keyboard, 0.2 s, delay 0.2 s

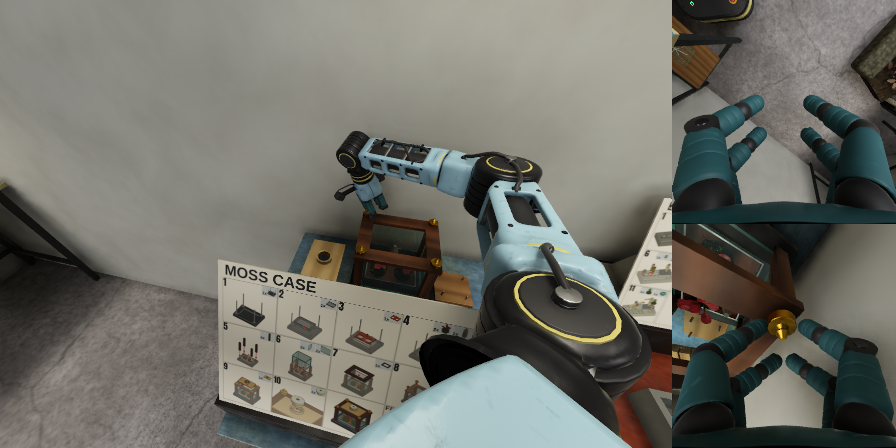R 116 487 574, 33 93 17, -36 -5 93, 27, tips 19 -22 131, 19 21 131, -19 9 126, -19 -10 127. L -550 401 -23, 0 100 0, -84 0 -55, 36, tips 19 26 131, 19 -26 131, -19 -26 131, -19 26 131. Base. Head -39 44. Camera 698, 0 70 72, 100 0 0

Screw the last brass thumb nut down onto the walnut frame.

R> a6 w3 q23 l1 index 0 1 0 middle 0 7 2 ring 0 -7 2 L> x1
